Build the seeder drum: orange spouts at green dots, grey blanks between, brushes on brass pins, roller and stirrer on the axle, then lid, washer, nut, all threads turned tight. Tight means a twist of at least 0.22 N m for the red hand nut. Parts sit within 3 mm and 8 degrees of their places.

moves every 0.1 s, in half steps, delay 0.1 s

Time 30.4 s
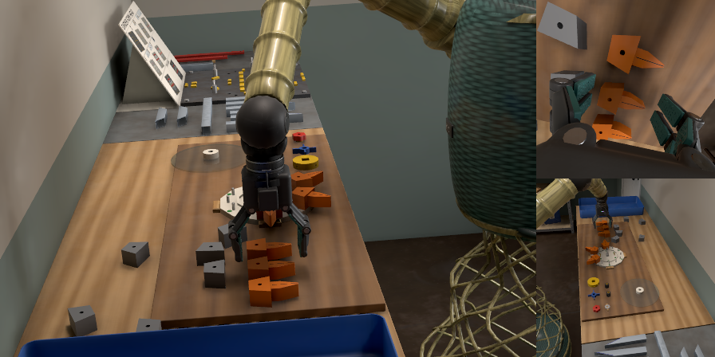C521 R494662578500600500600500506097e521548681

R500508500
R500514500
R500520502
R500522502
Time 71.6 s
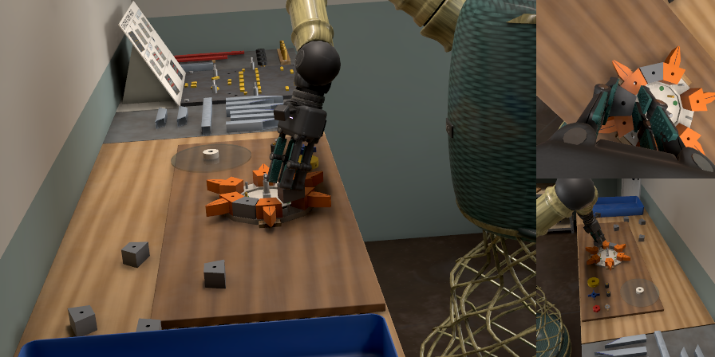C521 R502652637469593479445500583034e519537752

R497510504
R497510504
R497510504
R497510504
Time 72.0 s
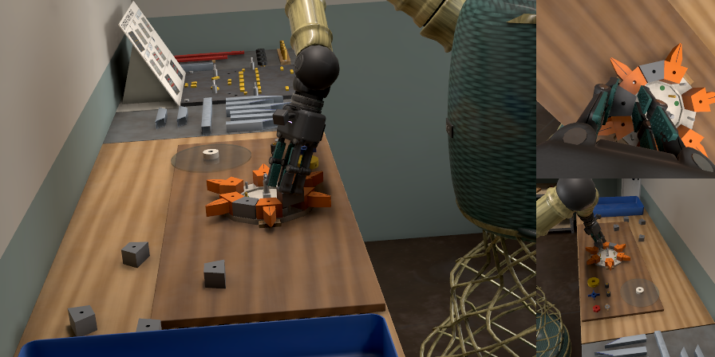C521 R502654638469593479445500583034e518537752

R500508502
R502510500
R502510498
R500512498e492510497
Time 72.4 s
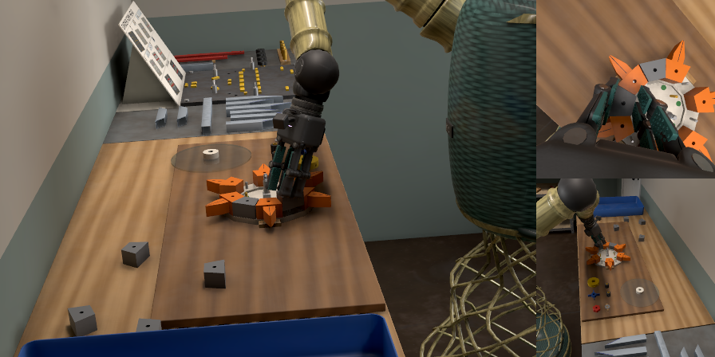C521 R502657638469593479445500583034e518538752

R500512500e492510499
R500512500e494508497
R500510500e494506497
R500508500
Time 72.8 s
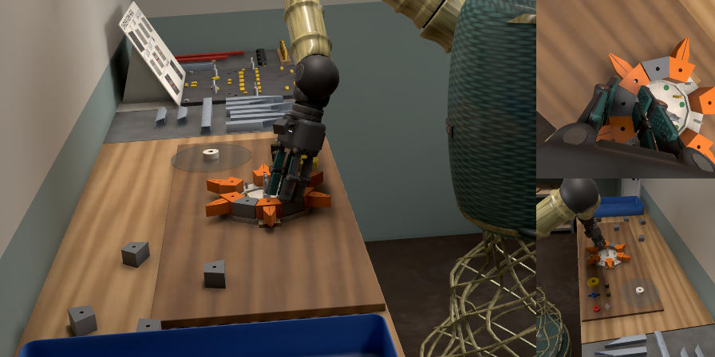C521 R502659638469593479445500583034e516540751

hold
hold
R500500500
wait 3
R500500500500500500510
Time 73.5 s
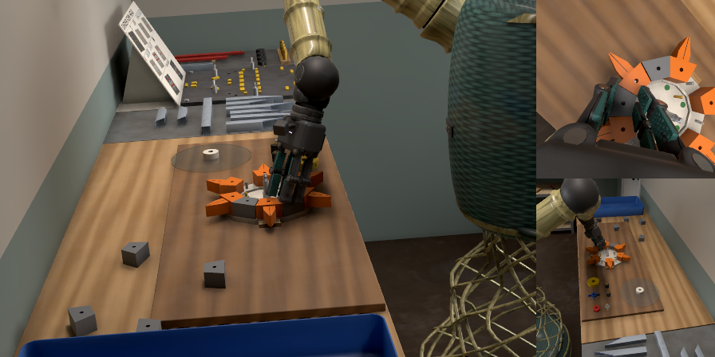C521 R502659638469593479445500583034e516540751

R500500500500500500509
hold
hold
hold
R500492498
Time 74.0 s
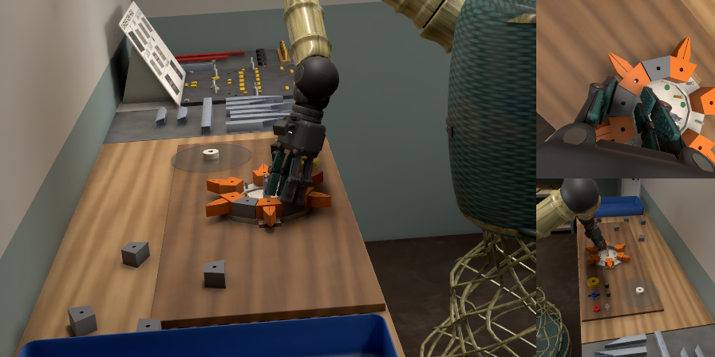C521 R502659638469593479445500583043e516540751

R500482500
R501464506
R499448516502500498500e523478532
R498450534503502496500e522484549
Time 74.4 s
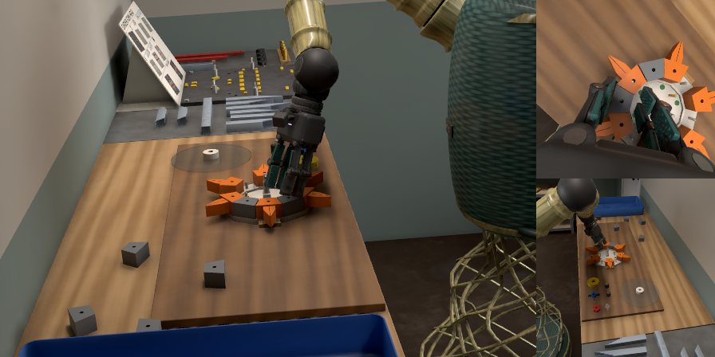C521 R502654639469593480445500584043e518538753

R495462552503502494500e521494565
R493480576506500491500e522506581
R491494596506500489500e524514594
R490500610508500489500e528520605
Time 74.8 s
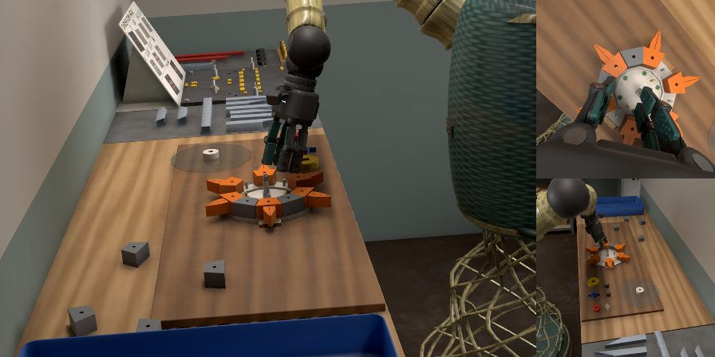C521 R500647655474595483445500584043e524537772

R489500618508500487500e532524607
R488502622510500488500e538528608
R490502622510500488500e542530603
R490502622510500488500e546532598
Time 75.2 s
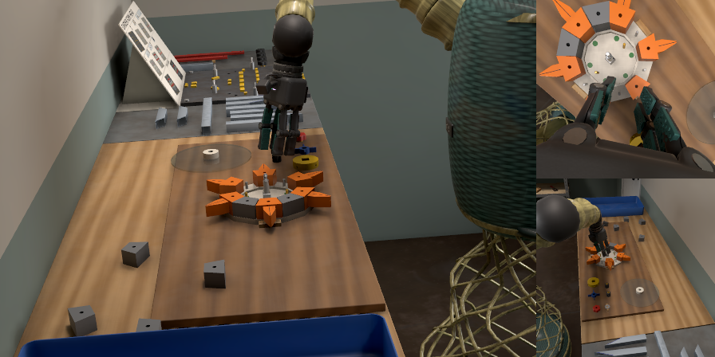C521 R498647678482598488445500584043e530541790

R489500620510500488500e547532592
R488502622511500486500e551532588
R489502620511500486500e553532581
R490500614510502488500e550532572
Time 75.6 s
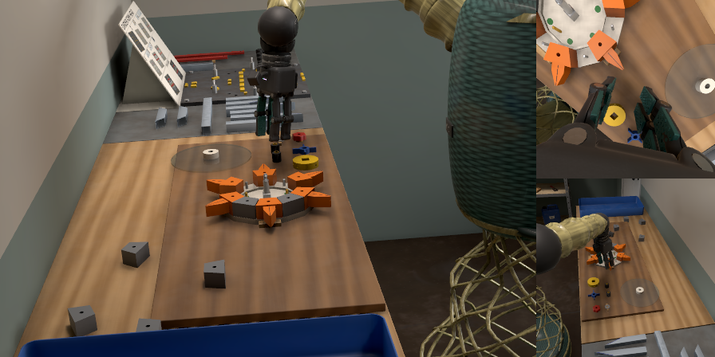C521 R496647704491599493445501583043e541549811

R492500602510502490500e544528559
R491502584508500491500
R493502564505500493500
R495500540
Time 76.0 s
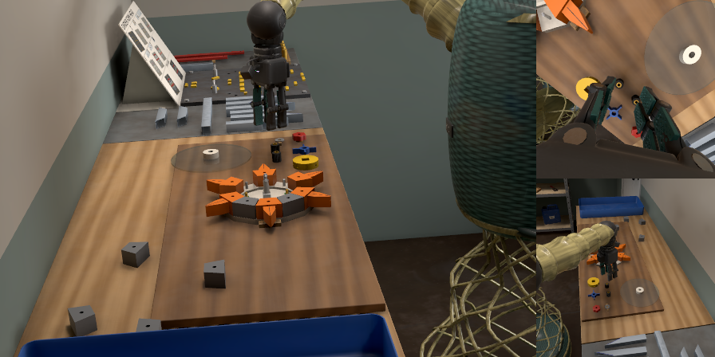C521 R494647724499600498445501584043e551556825

R498498520504500499500
hold
hold
hold
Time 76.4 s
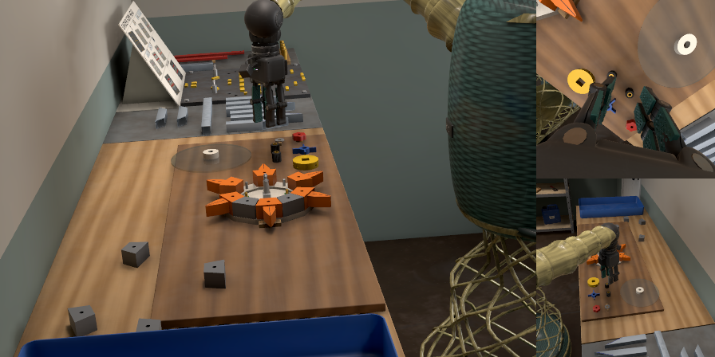C521 R494647728500600500445500584043e554557827

hold
B500500501
B500500507
B500500517
B500500528
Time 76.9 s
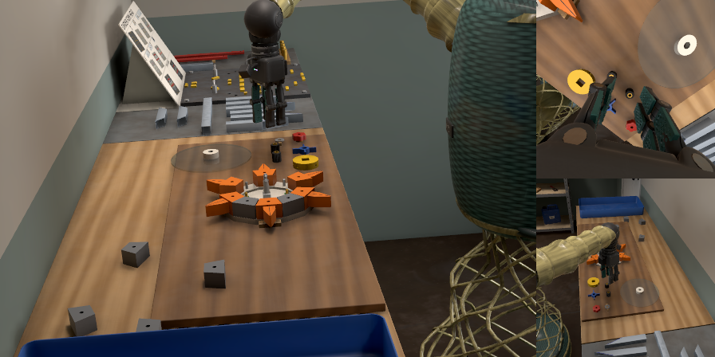C521 R494647727500600500445500583043e553556826

R499500496 B500500537
B500500546
R498500498 B500500555
R498500498 B500500562
